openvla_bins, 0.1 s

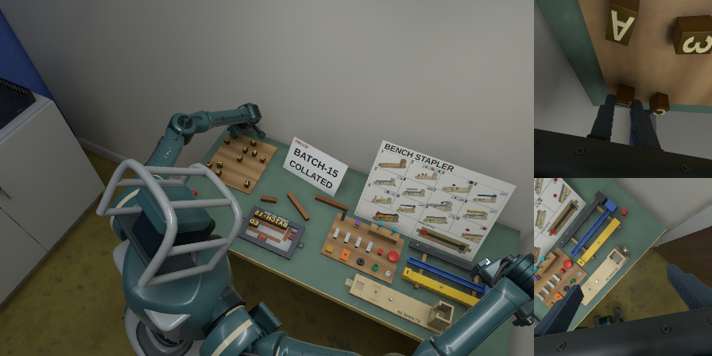R 507 262 826, 25 45 86, 48 71 -51, 110. L -137 -192 1580, -39 22 90, -67 60 -44, 21. Base. Camera 1203, 1 -59 -81

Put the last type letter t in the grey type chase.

128 128 128 128 128 128 255 128 125 124 128 128 128 0 128 128 128
